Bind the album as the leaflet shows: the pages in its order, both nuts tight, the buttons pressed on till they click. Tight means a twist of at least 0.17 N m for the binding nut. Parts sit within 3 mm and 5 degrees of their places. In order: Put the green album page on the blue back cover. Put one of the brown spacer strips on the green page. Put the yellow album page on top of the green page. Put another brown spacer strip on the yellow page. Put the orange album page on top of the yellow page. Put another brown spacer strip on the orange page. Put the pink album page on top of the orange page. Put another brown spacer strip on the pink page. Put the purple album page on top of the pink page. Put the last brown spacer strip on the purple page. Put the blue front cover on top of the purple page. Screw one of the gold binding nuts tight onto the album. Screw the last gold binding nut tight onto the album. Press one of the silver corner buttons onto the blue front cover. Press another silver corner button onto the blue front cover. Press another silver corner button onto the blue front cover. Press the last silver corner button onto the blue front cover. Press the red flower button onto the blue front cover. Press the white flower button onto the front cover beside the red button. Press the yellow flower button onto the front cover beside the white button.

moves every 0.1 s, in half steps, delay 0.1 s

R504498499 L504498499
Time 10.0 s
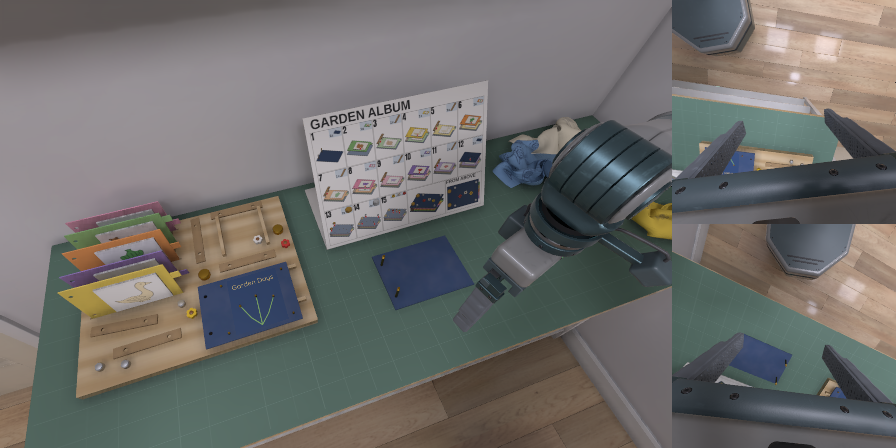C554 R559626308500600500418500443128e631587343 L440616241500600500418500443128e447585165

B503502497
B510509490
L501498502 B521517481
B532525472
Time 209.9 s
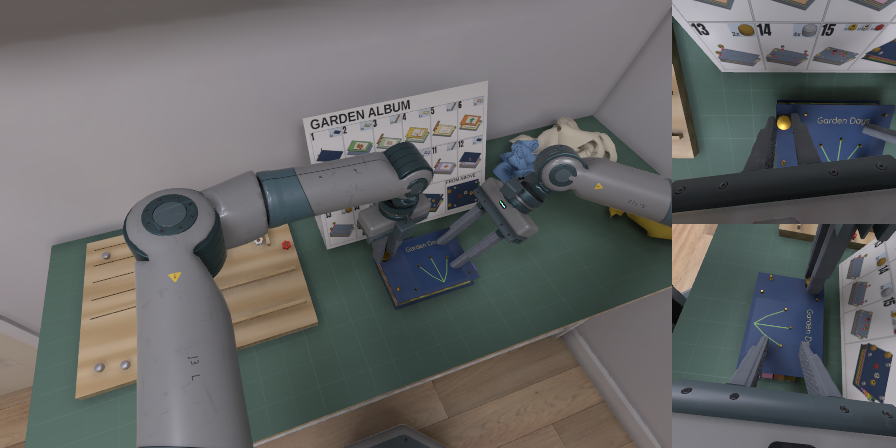C554 R562671353444581482470500595050e674617323 L528671352500600501589500545024e453593313

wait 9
L499500498500518500500
L499500498500534500500
L499500498500550500500
R499498498500500500500 L499498498500498500500
hold
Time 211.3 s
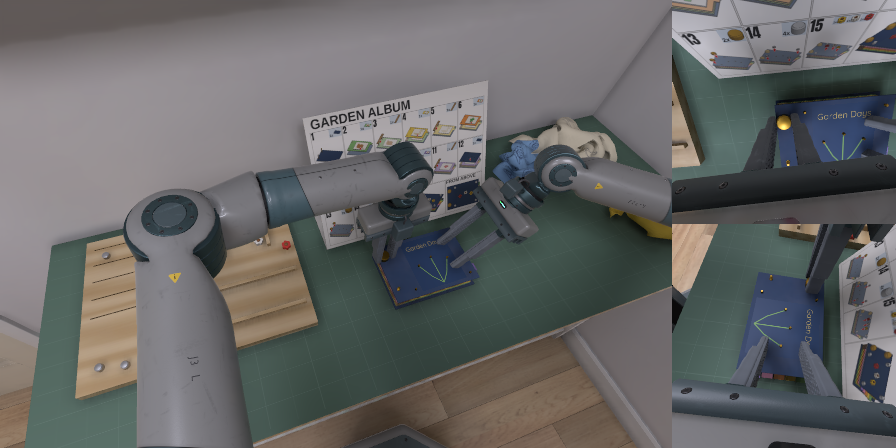C554 R563671353444581482470500595050e674617323 L528671352500600501595500532024e453593313

hold
hold
hold
R499502498
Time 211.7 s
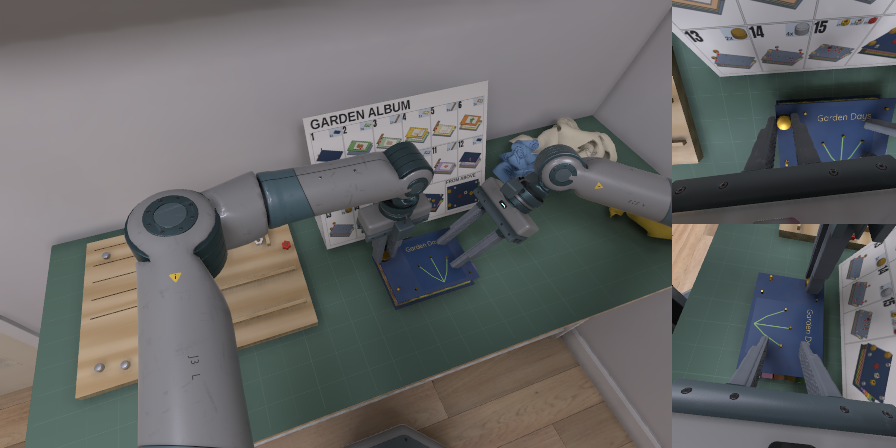C554 R563670353444581482469500595050e674617323 L528671352500600500592500539023e453594313

R499504498
R499506498 L499498498500510500500
L499498498500522500500
R499508498 L499498498500532500500
L499498498500538500500
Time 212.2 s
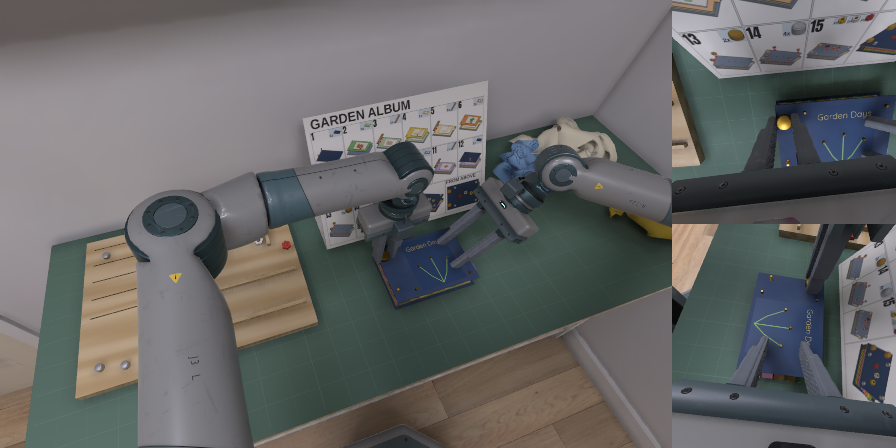C554 R563671353444581482469500595050e674617323 L528671352500600500594500534023e453594313

L499498498500538500500e503498501
L499498498500538500500
L499498498500528500500
hold
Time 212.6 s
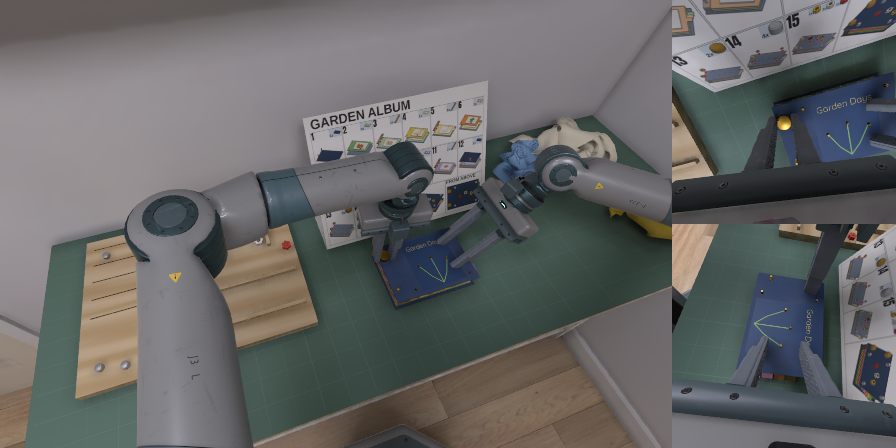C554 R563671353444581482469500595050e674617323 L528671352500600500599500514023e453594313

hold
hold
hold
L499498498500502500514
L499498498500502500510
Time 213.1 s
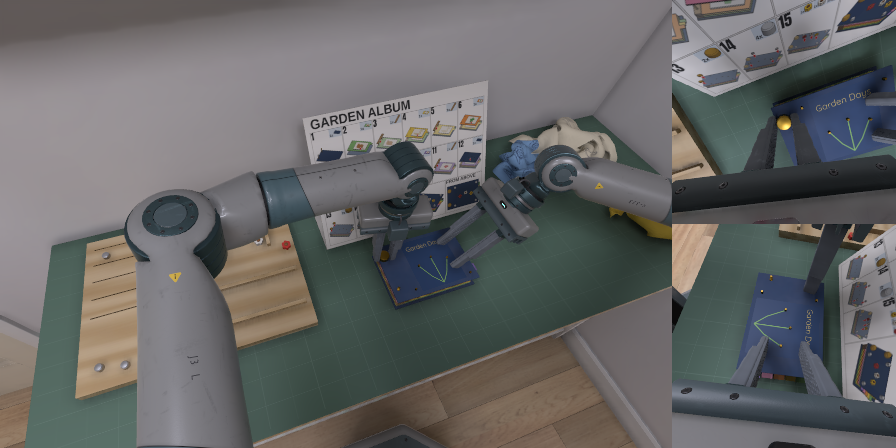C554 R563671353444581482470500595050e674617323 L528671352500600500599500510023e453594313

hold
hold
L495486498500496500500
L486464497500492500500
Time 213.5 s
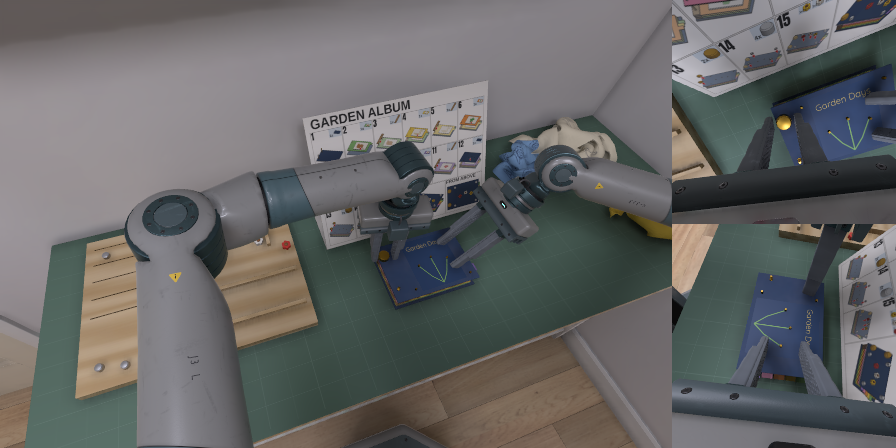C554 R563671353444581482470500595050e674617323 L528671352500600500600500510033e453593313

L457456494500470500500
L411466488500442500500e425478470
L371486485500414500500e395486454
L349498483499398498500e379492441
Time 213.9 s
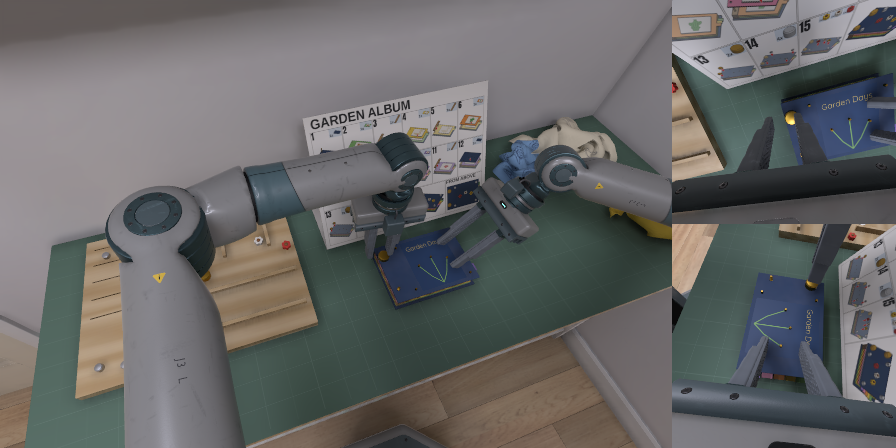C554 R563671353444581482470500595050e674617323 L522666352500600501597500523033e448590311

L342502482499392498506
L342502482500392500500
L342502482498392501500
L342502482498392501500e400502422
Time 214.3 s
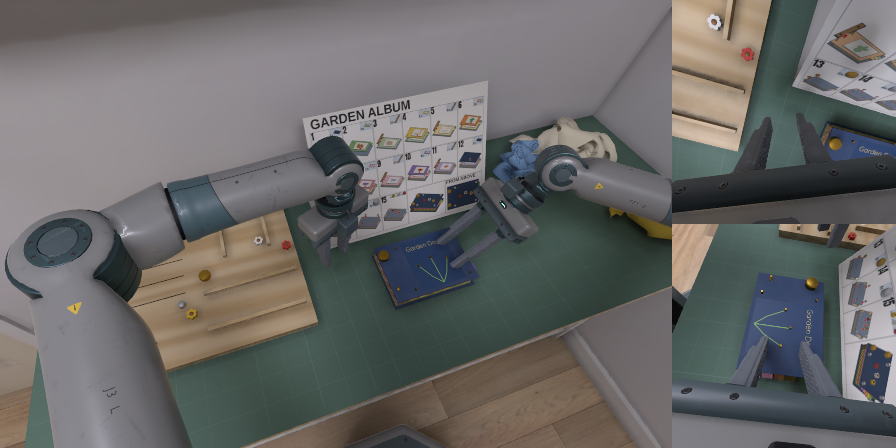C554 R563671353444581482469500595050e674617323 L497666349501600501568499573039e428589300

L342502482498390501500e404496416
L341502480498390501500
L341502480498392501500
L342502482500392500500
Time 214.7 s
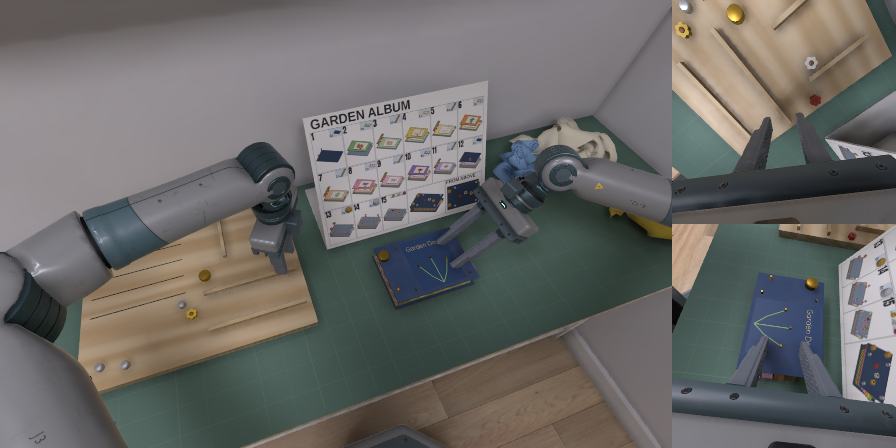C554 R563671353444581482469500595050e674617323 L472666346500600501512499599039e411589286

L342502482500392500500e436500420
L344502483500392500500
L362506484498406501500
L393514487498426501500
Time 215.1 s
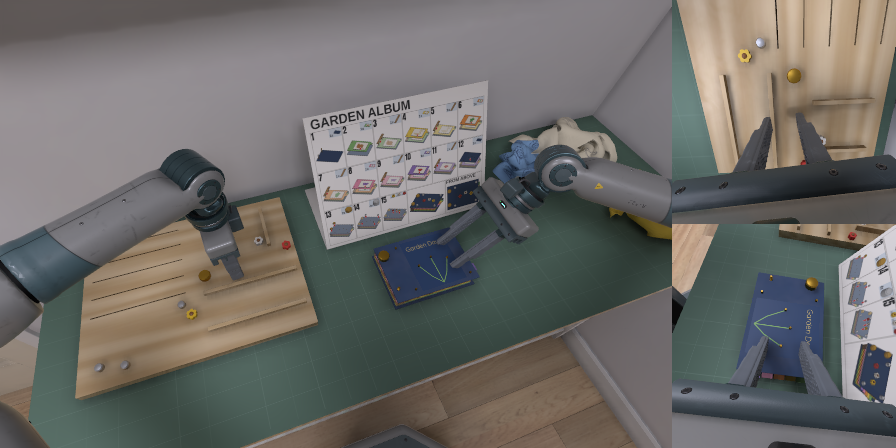C554 R563671353444581482469500595050e674618323 L446667343501600500453500588039e399589272

L430516492498452501500
L464510495
L486504497
L497500497501498502500
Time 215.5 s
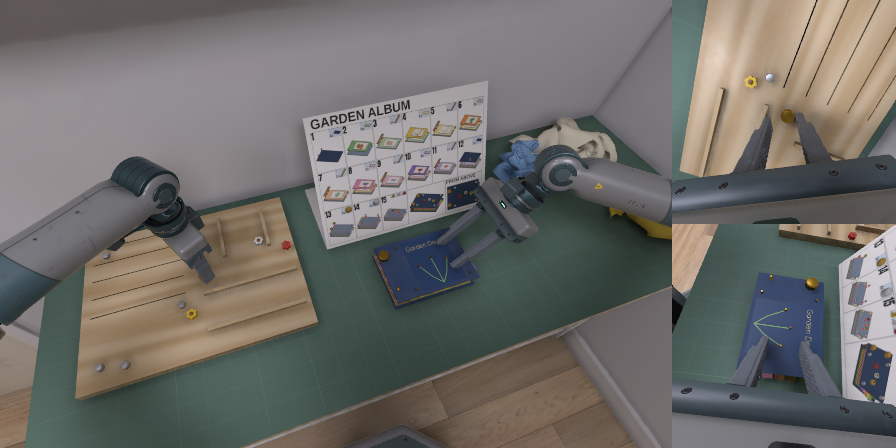C554 R563671353444581482469500595050e674617323 L431669342501600500426501567039e395591266

hold
hold
L500512506
L502528510
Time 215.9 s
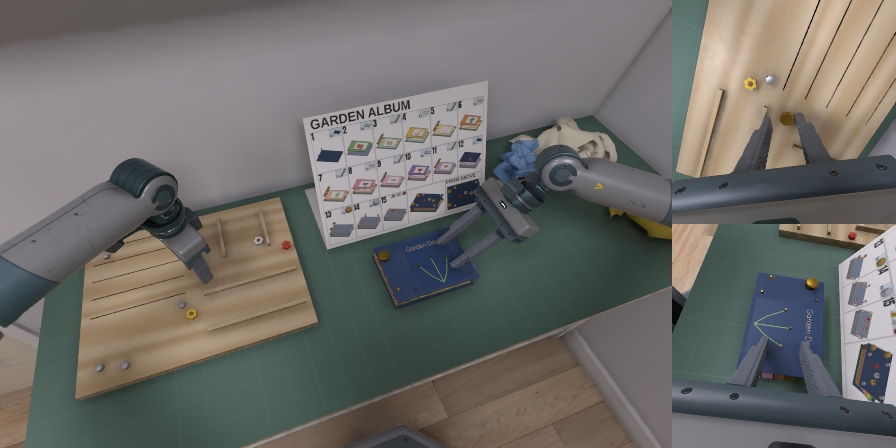C554 R563671353444581482469500595050e674617323 L431669342500600500425500566039e395591265

L502538510
L502536506
L501524502
hold
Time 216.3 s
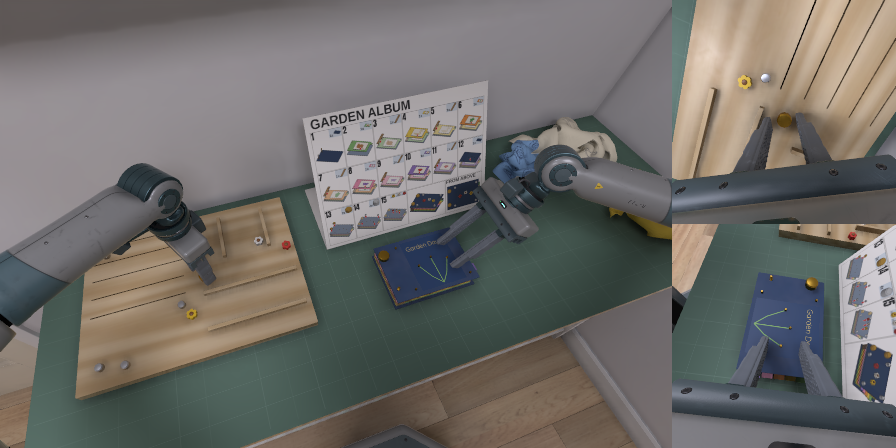C554 R563671353444581482469500595050e674617323 L431674343500600500425500566039e396594267

hold
hold
L501498497500500500461
hold
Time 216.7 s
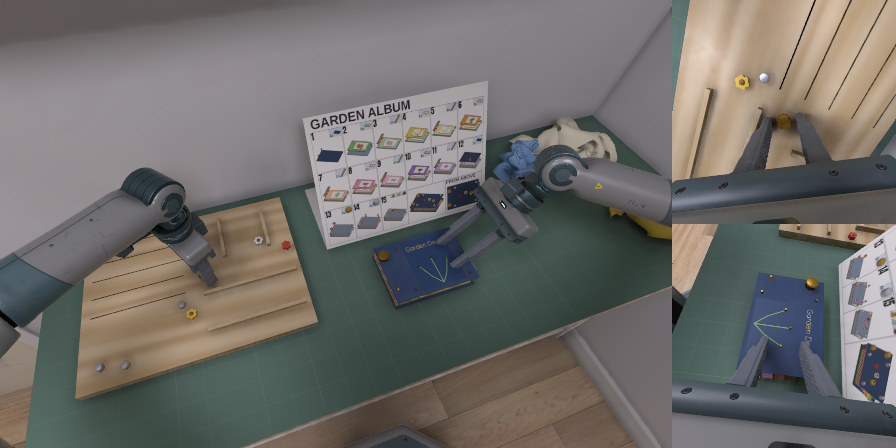C554 R562671353444581482469500595050e674617323 L431676343500600500425500566039e396595267

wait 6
L500500500
hold
hold
hold
L514478499500492500500
L533462497500480500500e507476512
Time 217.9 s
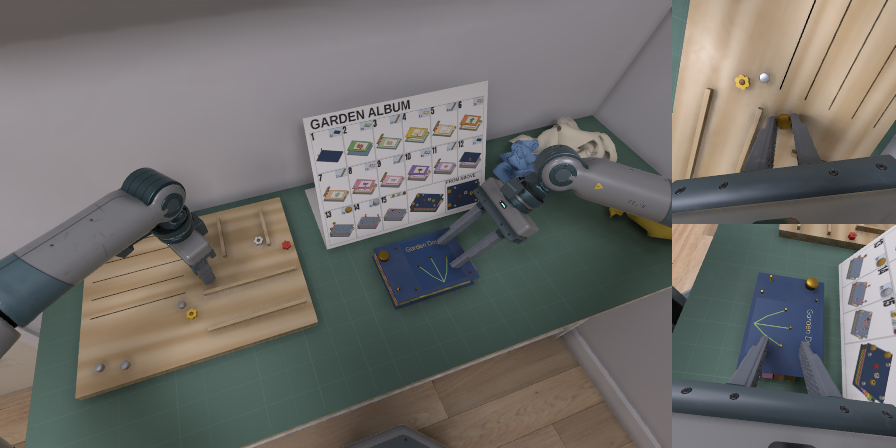C554 R562671353444581482469500595050e674617323 L431676343500600500425500566024e396595267

Re496504501 L577456493500454500500e519472525
L616468488500430500500e527478541
L645482485500412500500e540492557
L656484487500406500500e551488568
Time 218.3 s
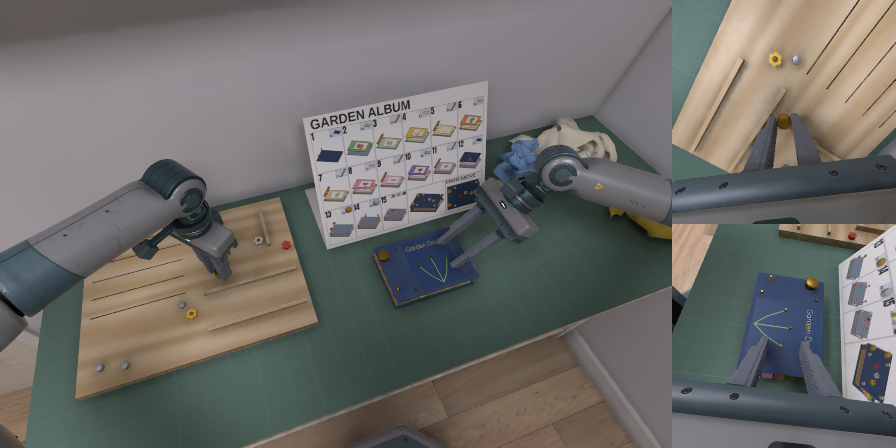C554 R562671353444581482469500595050e674617323 L444671342500600500410500544024e398591270

L660486485499402498500
L661488483499400498500
L661488483499400498500
L661488483499400498500
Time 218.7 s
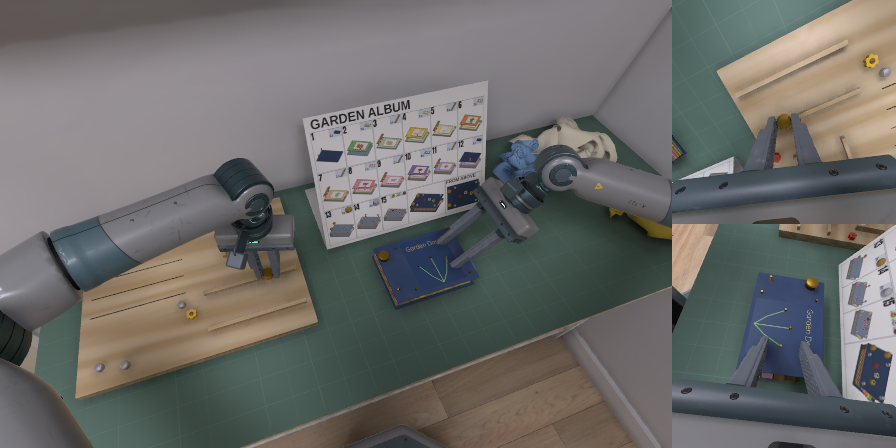C554 R562671353444581482469500595050e674618323 L470668340499600500400499490024e407589281

L659488484499402498500e591488582
L659488484499402498500
L659488484499402498500
L659488484501400497500
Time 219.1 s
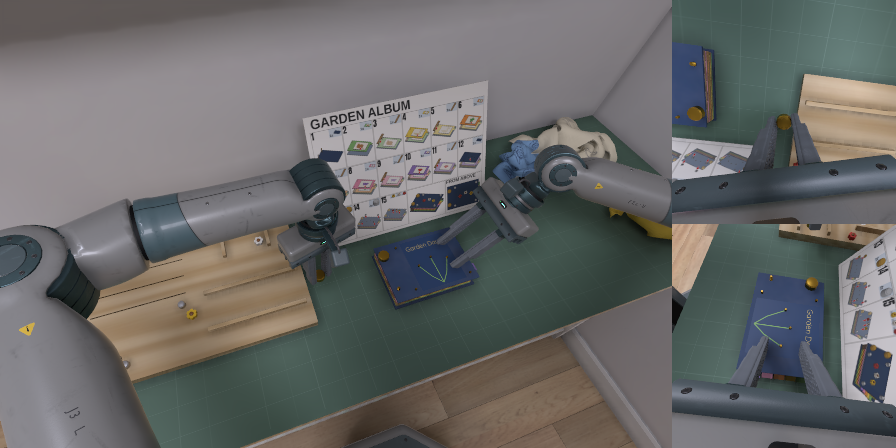C554 R562671353444581482469500595050e674618323 L496667338499600500421499439024e421587295

L657488484501400497500
L651488485502406499500
L622500488500424500500e604498549
L586512489500446500500e571504532
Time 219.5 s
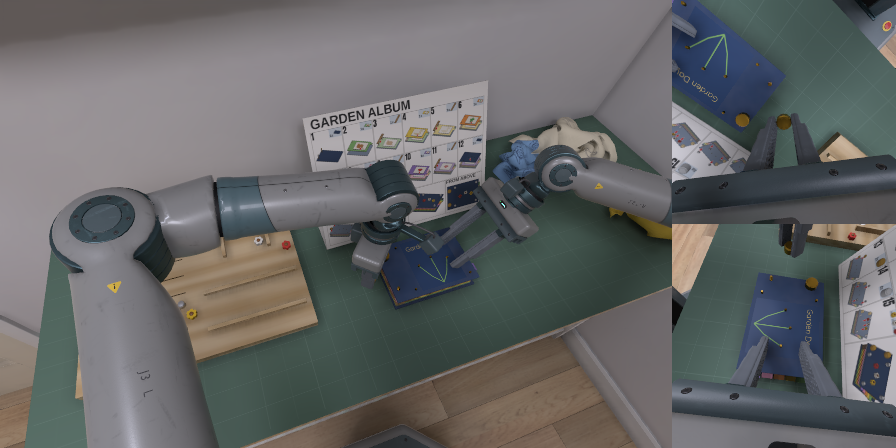C554 R562671353444581482469500595050e674617323 L522665336499600500464500407024e440586307

L545514493501470497500
L518508497501486497500
hold
hold
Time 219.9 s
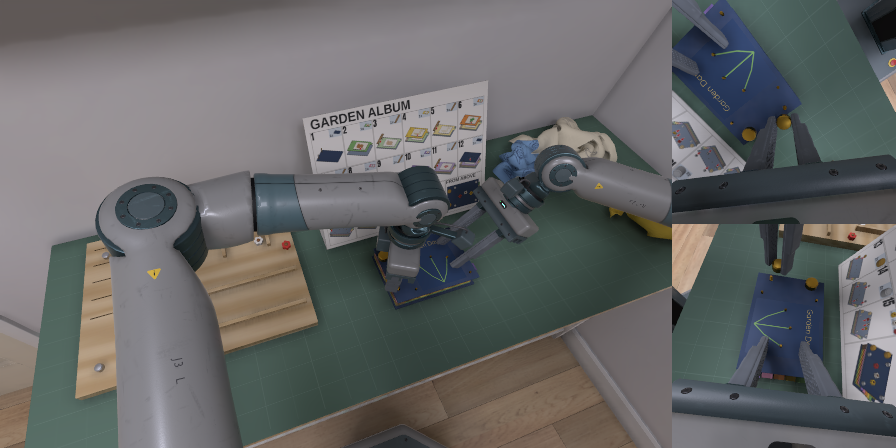C554 R562671353444581482469500595050e674617323 L530667335500600500481500402024e449586311

hold
hold
L510500494
L522504489
L525506486
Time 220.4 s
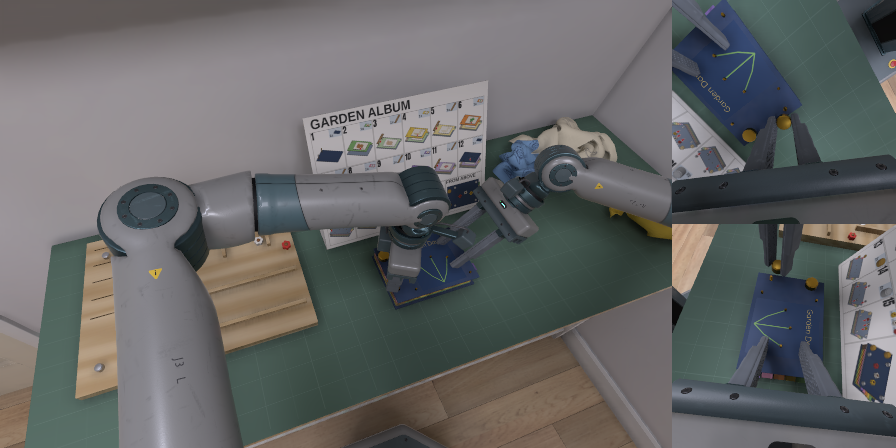C554 R562671353444581482469500595050e674617323 L531667335500600500482500402024e450587311

L520508490
hold
L505502496
hold
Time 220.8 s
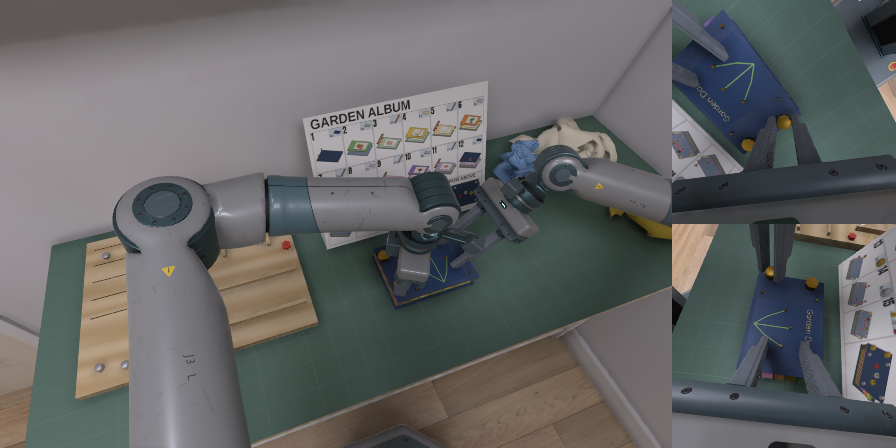C554 R562671353444581482469500595050e674617323 L534668333500600500481500402024e453588312

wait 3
L497504497500502500500
L497508497
L497512497
L499512498
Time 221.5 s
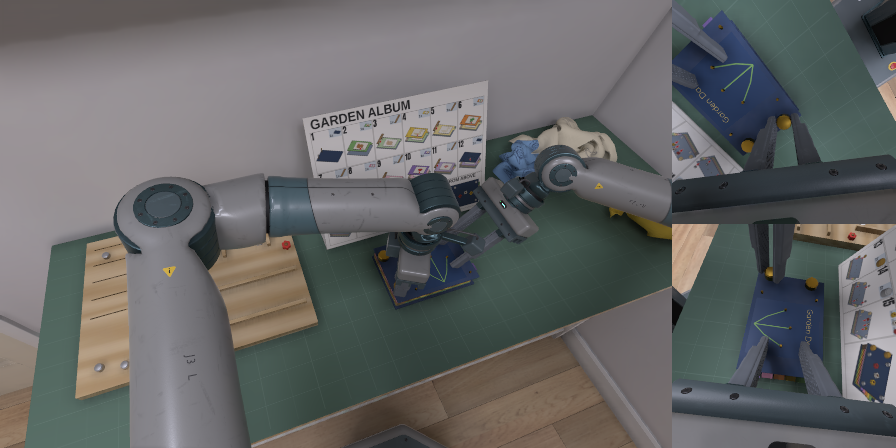C554 R562671353444581482469500595050e674617323 L534669333500600500481500402024e453588312

L499510498
hold
R499498498500500500500 L499498498
hold
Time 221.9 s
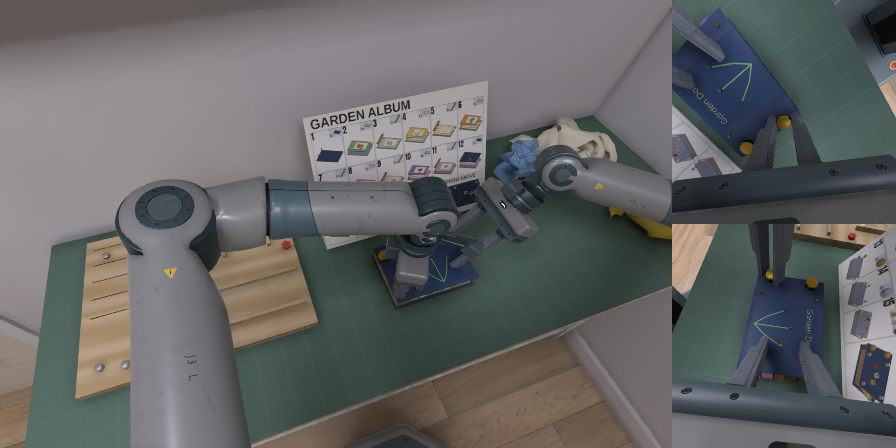C554 R562671353444581482469500595050e674617323 L534670333500600500481500402024e453589312

hold
hold
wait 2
R499502498 L499498498500546500500
R499504498 L499498498500592500500
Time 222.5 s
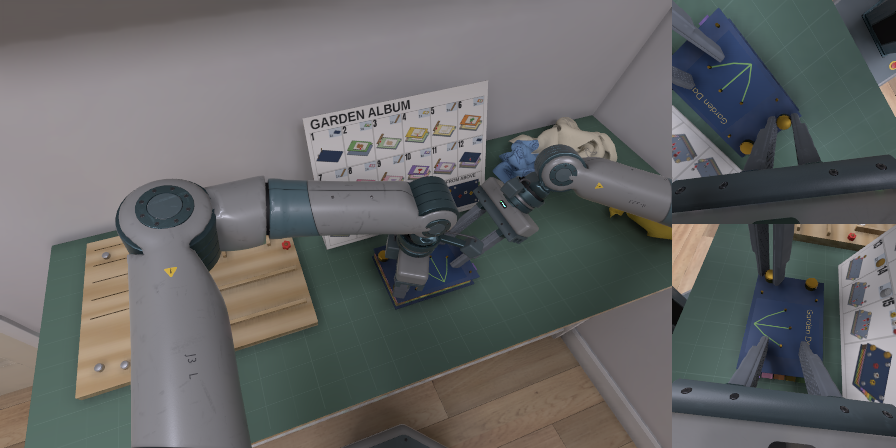C554 R563670353444581482469500595050e674617323 L534670333500600500481500402024e453589312

R499506498 L499498498500630500500
R499508498 L499498498500642500500e503506501
L499498498500644500500
L499498498500646500500
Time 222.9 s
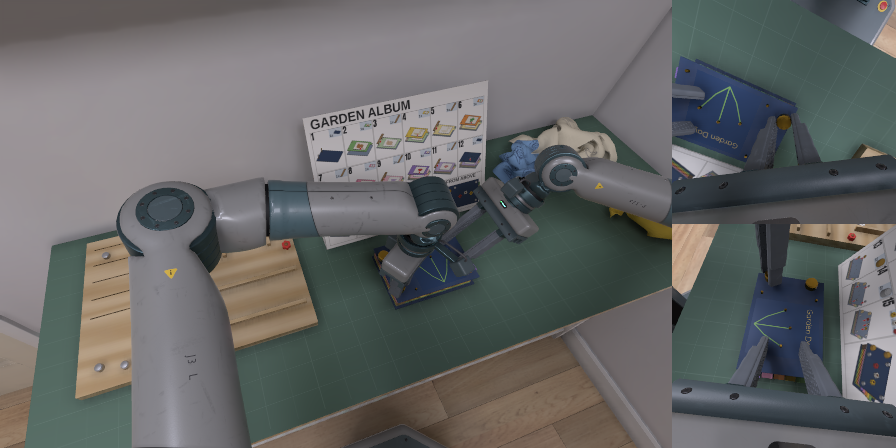C554 R563670353444580482469500595050e674617323 L534670333500600500429500430024e453590312

L499498498500646500500e500500500
L499498498500648500500
L499498498500648500500
L499498498500646500500e503504501
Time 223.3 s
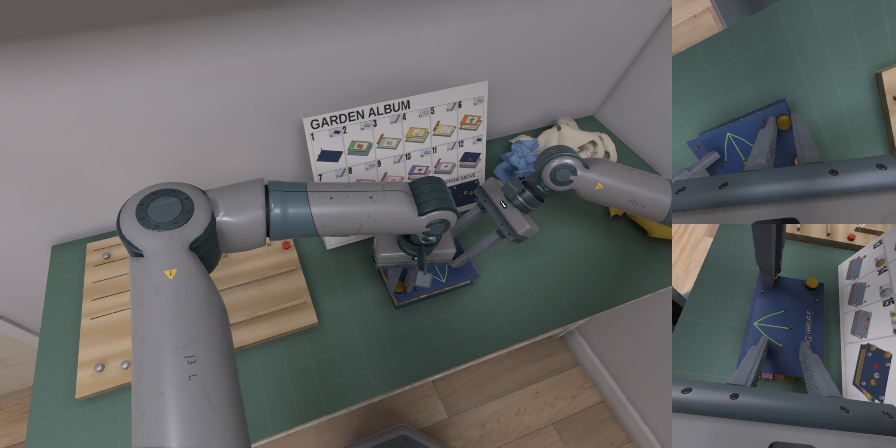C554 R563670353443580482469500595050e674617323 L534670333500600500400500504024e453590312

L499500498500646500500
L499500498500646500500
L499500498500648500500e500498500
L499500498500648500500
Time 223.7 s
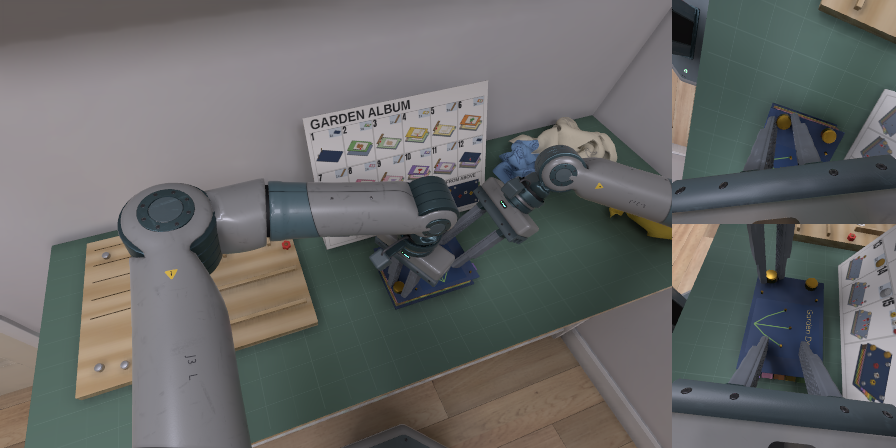C554 R563670353443580482469500595050e674617323 L534670333500600500436500577024e453591312

L499500498500646500500
L499500498500646500500
L499500498500646500500
L499500498500648500500e500500500
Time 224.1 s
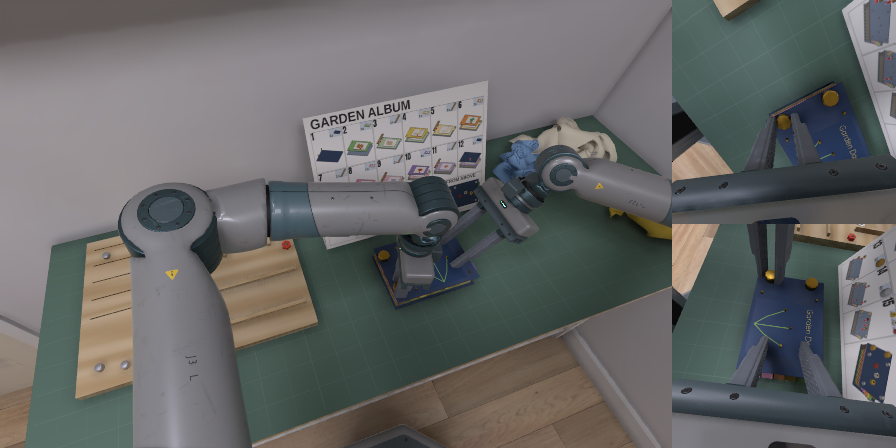C554 R563670353443580482469500595050e674617323 L534670333500600500513500599024e453591313

L499500498500648500500
L499500498500648500500
L499500498500646500500
L499500498499646498500e500500500
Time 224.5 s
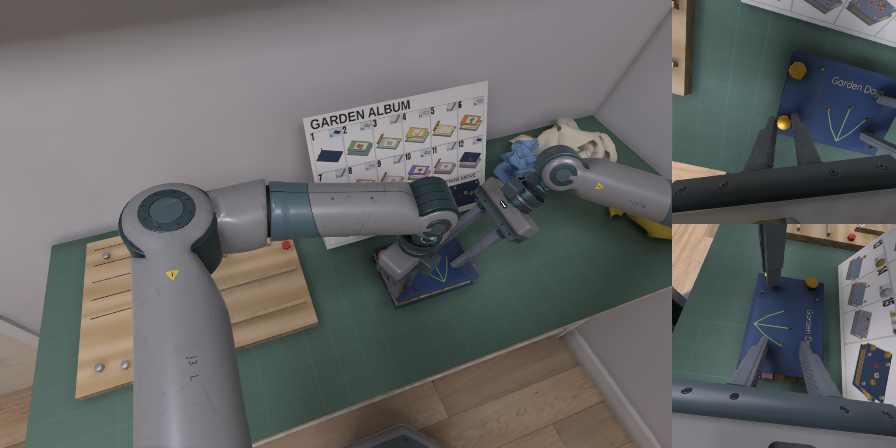C554 R563670353443580482469500595050e674618323 L534670333500600500582500557024e453591313

L499500498499646498500
L499500498500648500500
L499500498500648500500
L499500498500646500500
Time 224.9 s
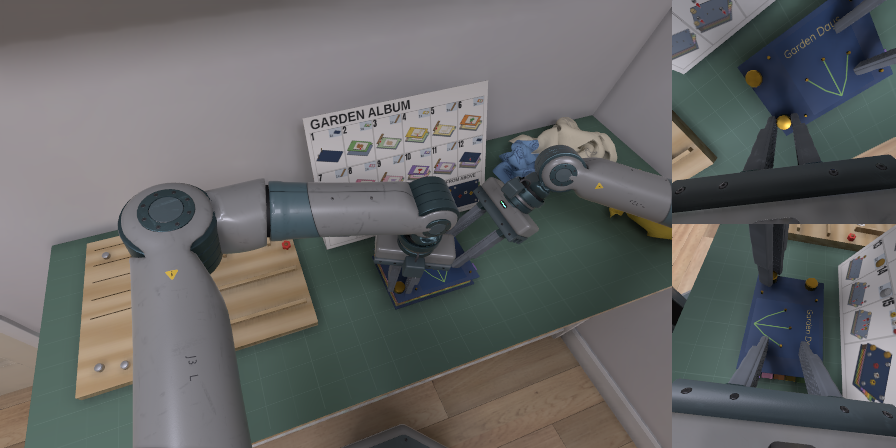C554 R563670353443580482469500595050e674617323 L534670333500600500598500478024e453591313

L499500498500644500500e500500500
L499500498500614500500
L499500498500570500500
hold
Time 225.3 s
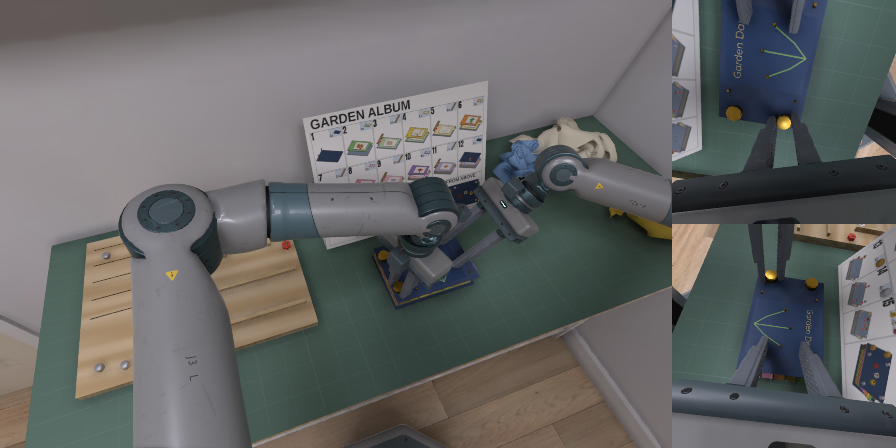C554 R563670353443580482469500595050e674618323 L534670333500600500552500415024e453591313

hold
hold
hold
L499500498500454500514
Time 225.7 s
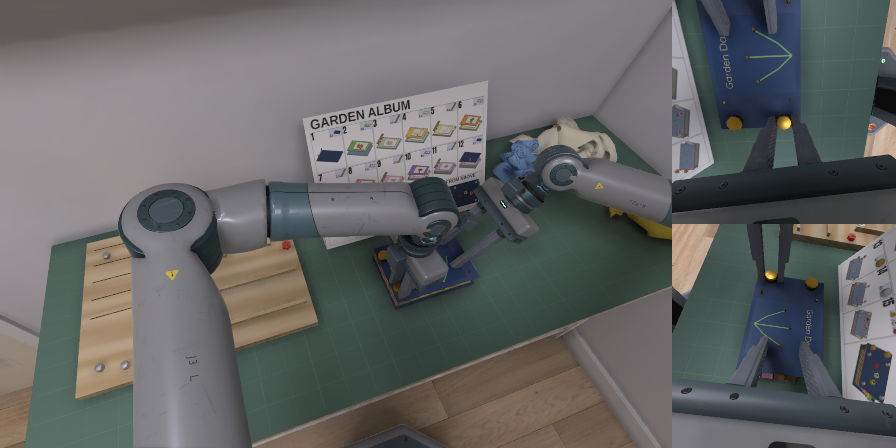C554 R563670353443580482469500595050e674618323 L534670333500600500541500409024e453591313

L499500498500408500509
L499498498500372500500
L499498498500358500500e500498500
L499498498500356500500
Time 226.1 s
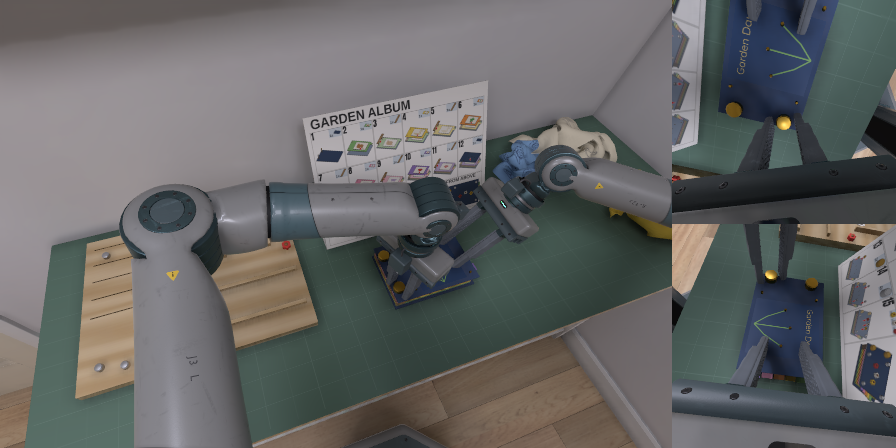C554 R563670353443580482469500595050e674618323 L534671333500600500572500431033e453591313

L497500499500354500500
L497498499500354500500
L497498499500354500500
L499498498500354500500e500496500
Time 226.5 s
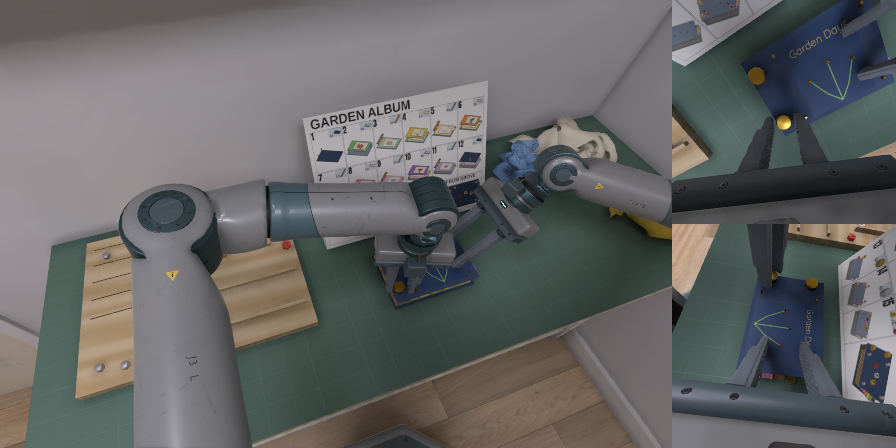C554 R563670353443580482469500595050e674618323 L534671333500600500600500506033e453591312

L499500498500354500500
L499500498500354500500
L499498498500354500500
L499498498500354500500
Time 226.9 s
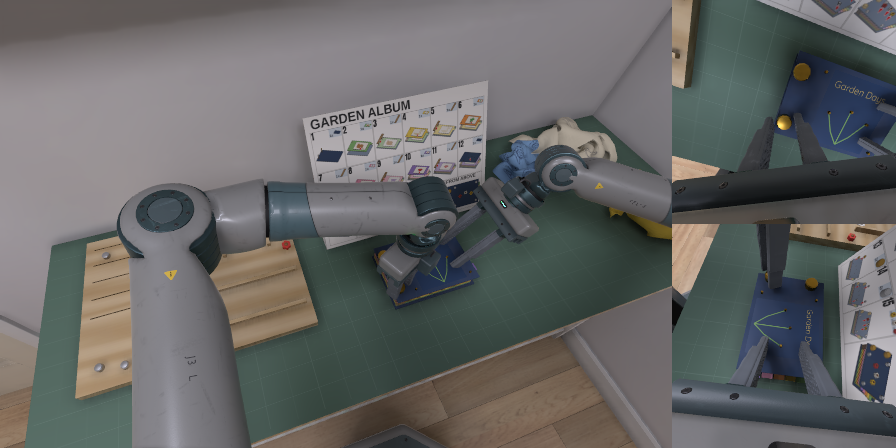C554 R563670353443580482469500595050e674617323 L534671333500600500563500577033e452591312

L499498498500352500500e503500501
L499500498500352500500
L499500498500354500500
L499500498500354500500e507498501
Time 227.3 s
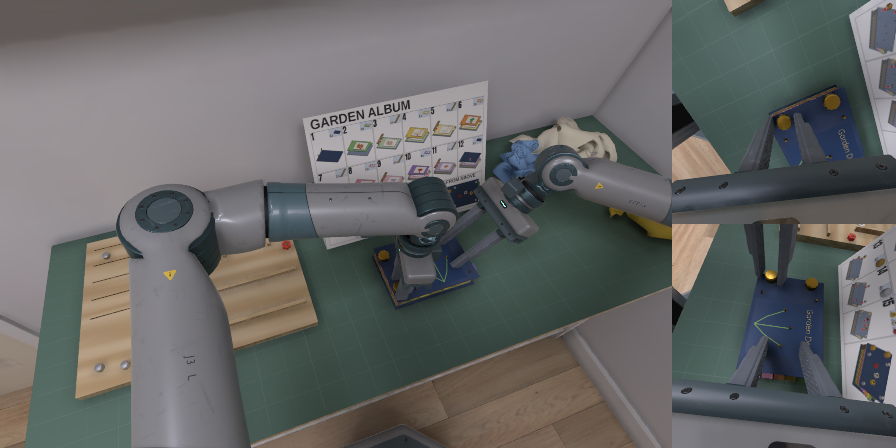C554 R563670353443580482469500595050e674617323 L534670333500600500485500599033e452591312

L499498498498354501500
L500498500498354501500
L500496500500354500500
L499498498500354500500e503500501
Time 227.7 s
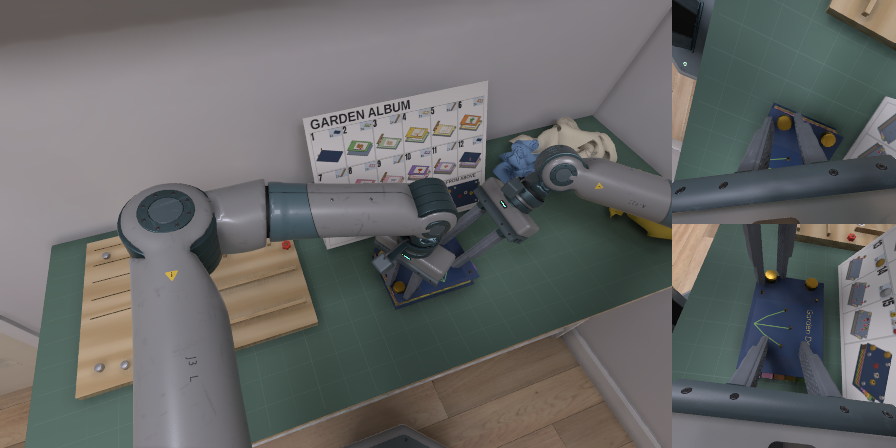C554 R563670353443580482469500595050e674618323 L534671333500600500417500556033e453591312

L499498498500354500500
L499500498500354500500
L497500499500354500500e500498500
L499500498500354500500
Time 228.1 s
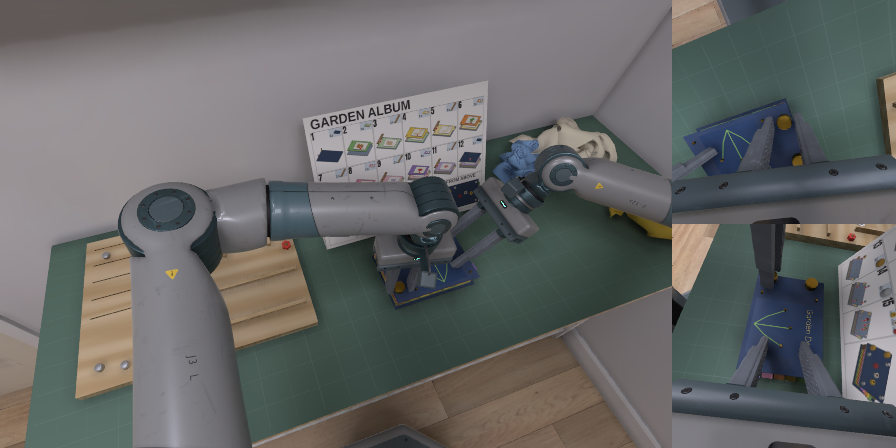C554 R563670353443580482469500595050e674617323 L534670333500600500403500477033e453590313

L499498498500354500500
L499498498500354500500
L499498498500386500500e500498500
L497498499500432500479
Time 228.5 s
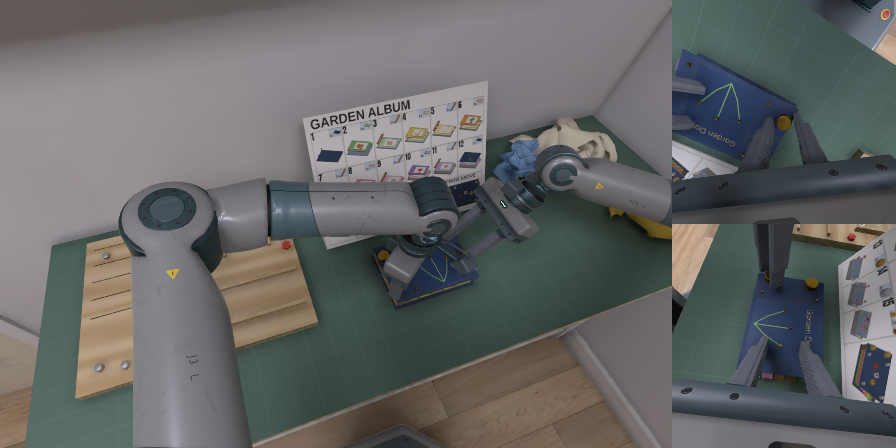C554 R563670353443580482469500595050e674617323 L534671333500600500451500413033e453590313

L497498499502504499500
L499498498502570499500
L499500498502616499500
L499500498500638500500e503504501
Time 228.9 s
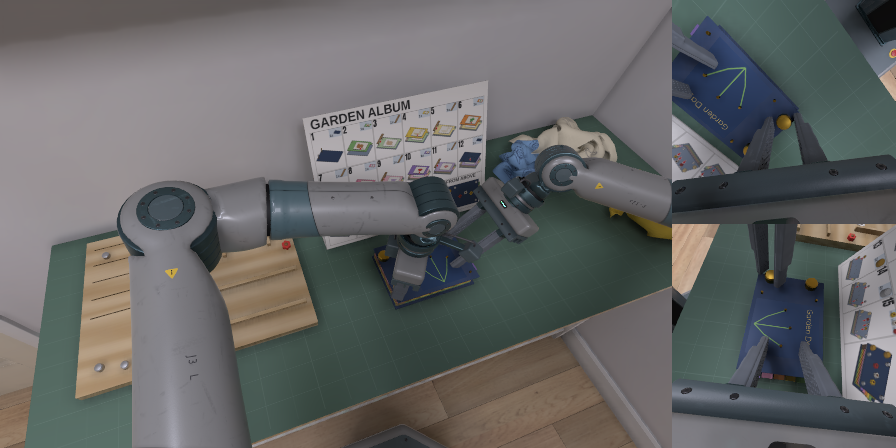C554 R563670353443580482469500595050e674617323 L534670333500600500464500407033e453590312

L499500498498644501500
L499500498498646501500
L499500498500646500500
L499500498500646500500e500500500
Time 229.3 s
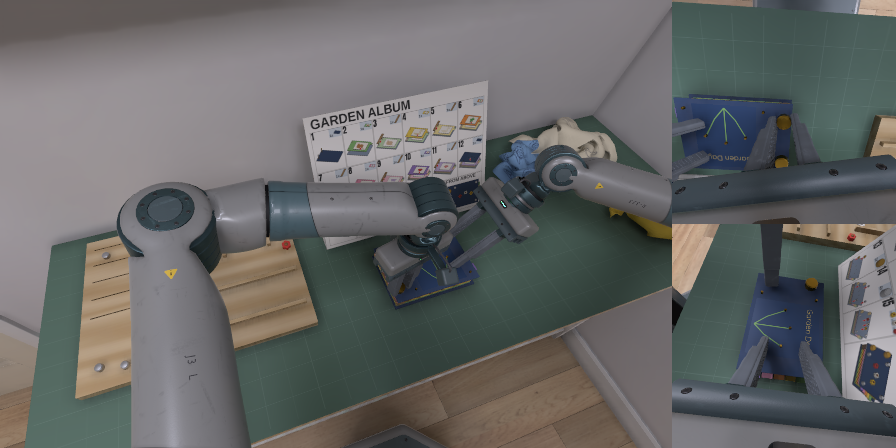C554 R563670353443580482469500595050e674617323 L534670333500600500408500460023e453590312

L499500498500646500500
L499500498500646500500
L499500498500646500500
L499500498500646500500e503504501
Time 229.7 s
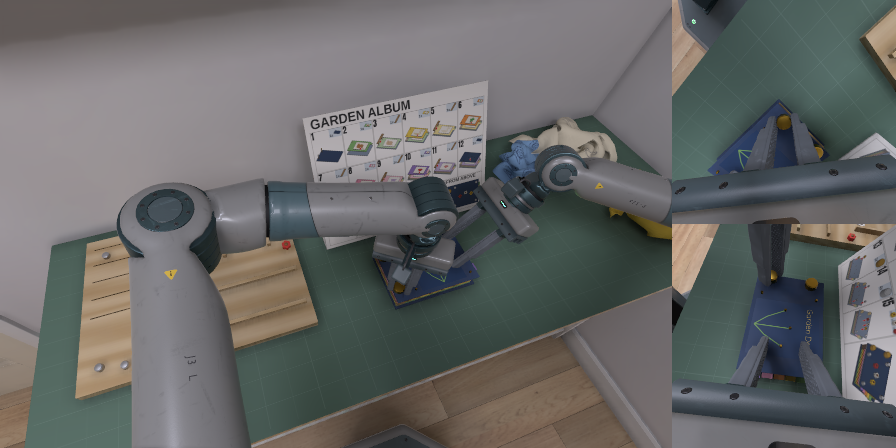C554 R563670353443580482469500595050e674617323 L534671333500600500408500540023e453590312

L499500498500646500500
L499500498500648500500
L499500498502648499500e500502500
L499500498502648499500
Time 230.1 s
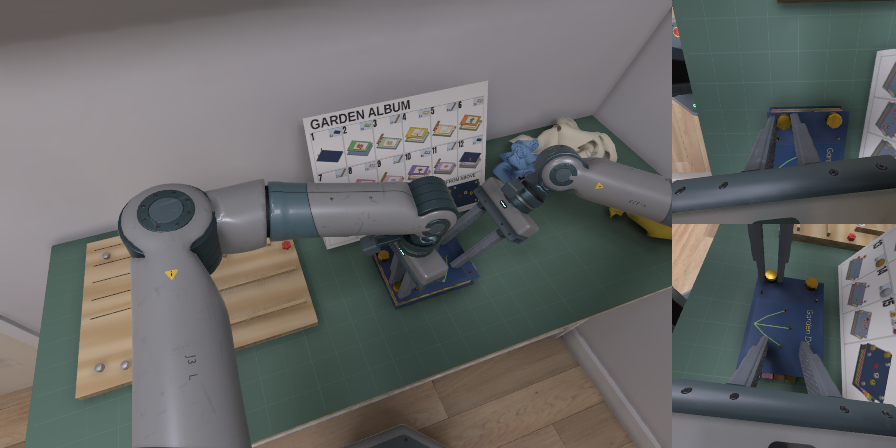C554 R563670353443580482469500595050e674617323 L534671333500600500467500595023e453591312

L499500498502646499500
L499500498500646500500
L499500498500646500500e500498500
L499500498500646500500
